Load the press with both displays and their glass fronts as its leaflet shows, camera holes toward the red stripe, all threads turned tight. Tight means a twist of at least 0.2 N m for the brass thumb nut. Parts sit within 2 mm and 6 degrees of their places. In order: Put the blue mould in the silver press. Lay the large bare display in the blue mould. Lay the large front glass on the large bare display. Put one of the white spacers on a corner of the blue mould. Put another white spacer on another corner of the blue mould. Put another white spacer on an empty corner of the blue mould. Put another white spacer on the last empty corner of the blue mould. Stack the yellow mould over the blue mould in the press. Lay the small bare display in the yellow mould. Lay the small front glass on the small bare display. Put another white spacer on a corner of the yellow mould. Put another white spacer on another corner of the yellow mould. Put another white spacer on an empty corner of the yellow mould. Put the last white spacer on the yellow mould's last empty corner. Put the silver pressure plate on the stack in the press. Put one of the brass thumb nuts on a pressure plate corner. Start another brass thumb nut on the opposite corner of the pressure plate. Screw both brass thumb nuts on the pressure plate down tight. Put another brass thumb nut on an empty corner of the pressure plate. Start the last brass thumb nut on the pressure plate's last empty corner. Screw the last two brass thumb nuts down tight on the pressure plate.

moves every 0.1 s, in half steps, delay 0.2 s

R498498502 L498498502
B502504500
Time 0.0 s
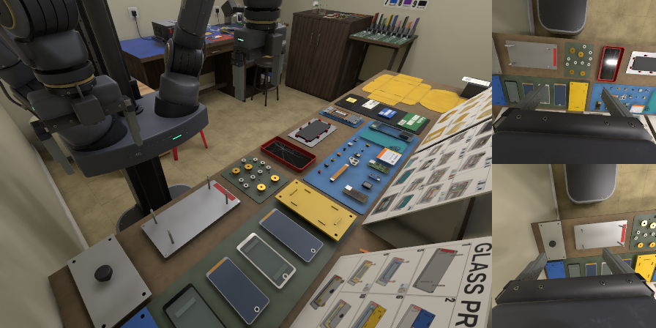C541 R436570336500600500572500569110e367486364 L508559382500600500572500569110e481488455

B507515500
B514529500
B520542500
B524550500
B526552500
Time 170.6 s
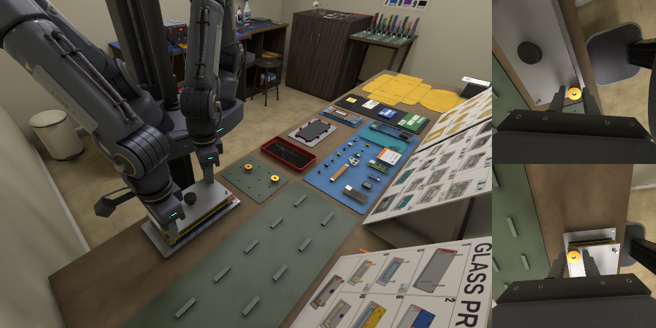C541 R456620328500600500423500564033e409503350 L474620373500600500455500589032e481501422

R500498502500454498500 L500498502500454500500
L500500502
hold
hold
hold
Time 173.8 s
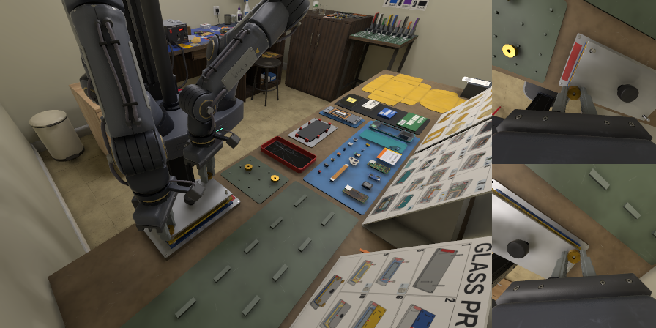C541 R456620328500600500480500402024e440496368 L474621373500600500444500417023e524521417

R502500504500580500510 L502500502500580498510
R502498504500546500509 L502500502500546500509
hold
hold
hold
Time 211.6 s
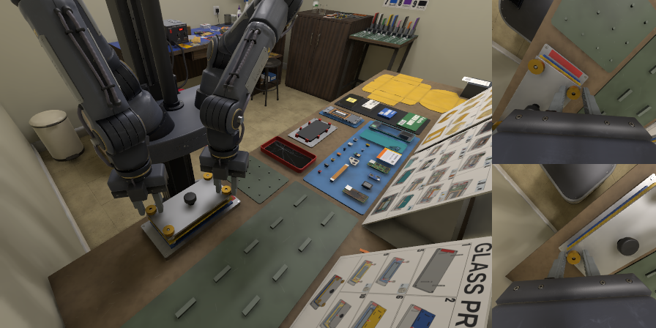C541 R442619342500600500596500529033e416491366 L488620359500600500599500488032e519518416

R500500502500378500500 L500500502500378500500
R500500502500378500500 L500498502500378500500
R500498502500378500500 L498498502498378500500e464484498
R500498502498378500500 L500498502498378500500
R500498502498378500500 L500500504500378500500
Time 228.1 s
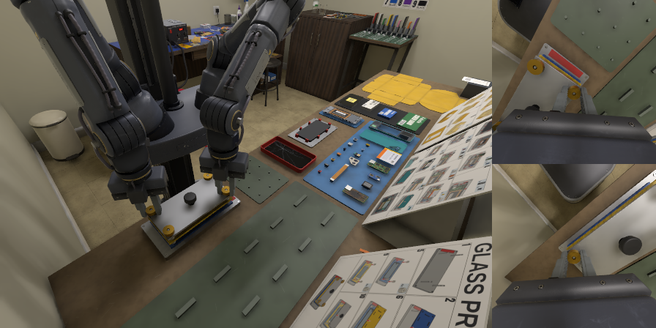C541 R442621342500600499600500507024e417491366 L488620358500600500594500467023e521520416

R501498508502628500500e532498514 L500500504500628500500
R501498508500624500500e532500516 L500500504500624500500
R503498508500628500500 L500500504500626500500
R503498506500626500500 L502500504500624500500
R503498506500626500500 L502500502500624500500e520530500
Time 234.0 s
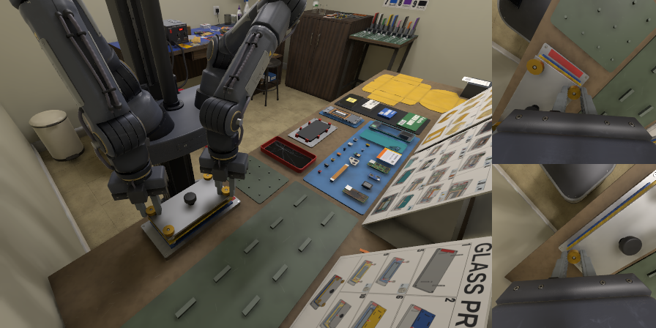C541 R442621342500600499600500507024e417491365 L488621358500600500594500467023e522520416

R501500508500628500500 L502500504500624500500
R501500508500626500500 L502500504500624500500
R501500508502626500500e534502514 L502500504500624500500
R503500506500628500500e534502516 L502500504500624500500
R503500506500630500500 L502500502500626500500
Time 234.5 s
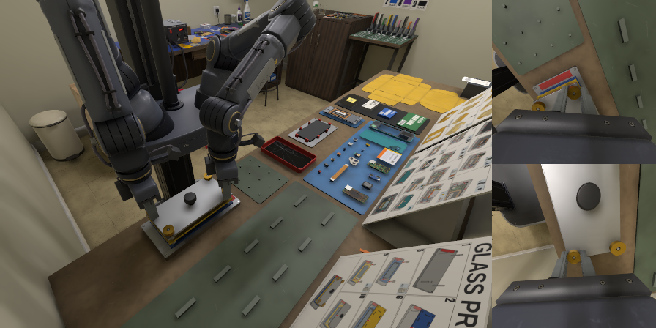C541 R442621342500600500542500409024e428490371 L487621359500600500502500400023e530529416

R503500506500630500500 L502500502500628500500
R503500506500626500500 L502500502500624500500e516530498
R503500506500610498500 L502500502500608498500
R502500504500588498500 L502500502500584500500
R501500506500554500500 L500500502500550500500
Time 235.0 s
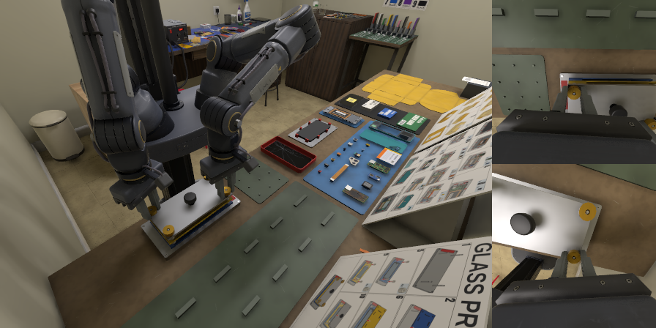C541 R442621342500600500447500415024e436491375 L488621359500600500417500444023e533534416

hold
hold
hold
R501500506500504500510 L500500504500502500510
hold
hold
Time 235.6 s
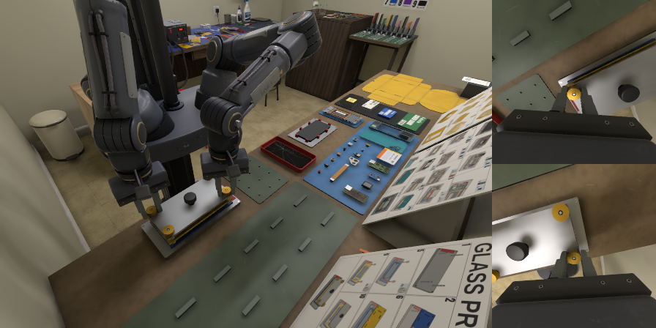C541 R442621342500600500418499443025e441492377 L488621358500600500402500480025e535536416

hold
R500498502
hold
hold
hold
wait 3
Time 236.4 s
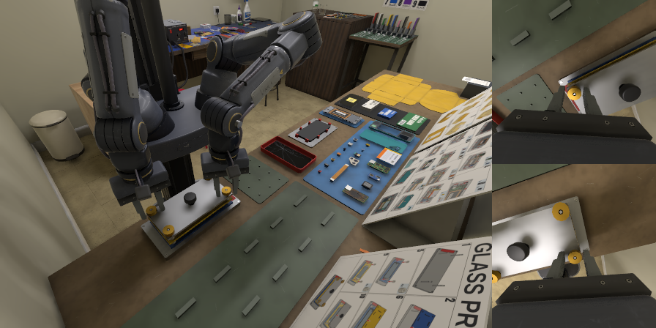C541 R442621343500600500417500444035e441492377 L488621359500600500402500480035e535536416

R498498500
hold
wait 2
R500474502 L500472502e503492506
R498446504 L496444504e501476512
R491414513 L482420522e498458520
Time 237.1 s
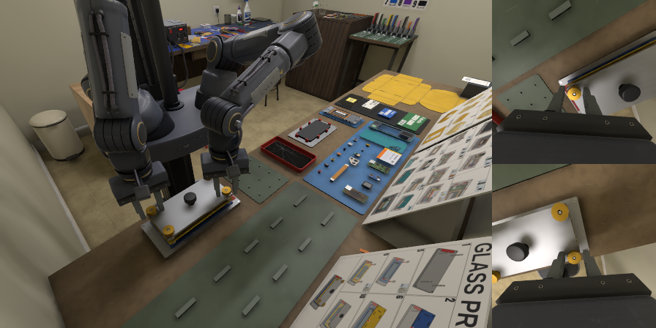C541 R442621342500600500417500444035e441492377 L488621359500600500402500480035e535536416

R479402525 L462418541e492452521
R471406531e443466597 L441424561e487446524
R470426534e472482590 L430438574e482448520
R477448527e494494571 L432448572e482456518
R484466518502500500500e503500546 L443456563e483464512
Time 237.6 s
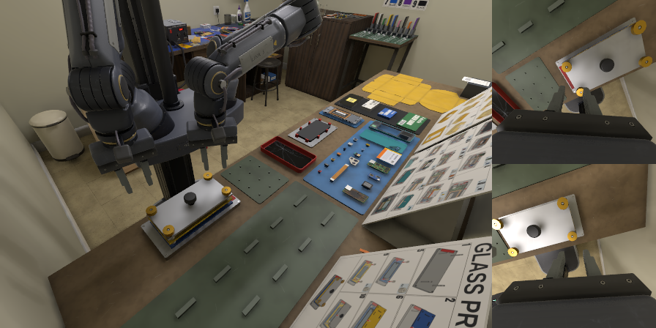C541 R438599347500600499417500444035e429483396 L479602368500600500402500480035e533526421

R491484509e504500522 L457468545e485474508
R496494504 L471480529e491484505
L485492514
hold
hold
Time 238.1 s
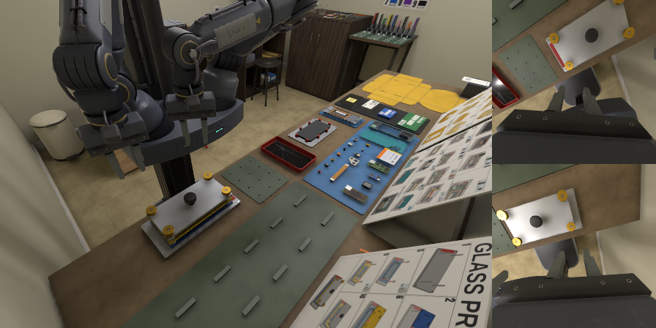C541 R435594350501600500417501444035e428482407 L468593380500600500402500480035e530517424

hold
L500498502
hold
hold
hold
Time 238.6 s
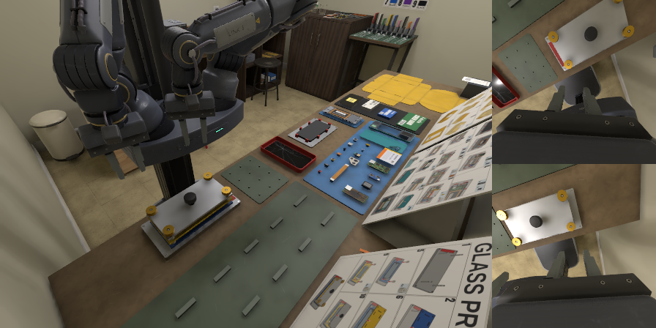C541 R435594350500600500417501444035e428482407 L467593380500600500402500480035e529517424

hold
hold
hold
hold
hold
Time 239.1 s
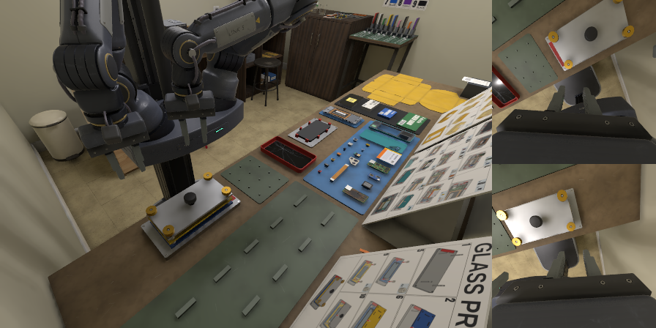C541 R435594350500600500417501444035e428482407 L467593380500600500402500480035e529517424

done
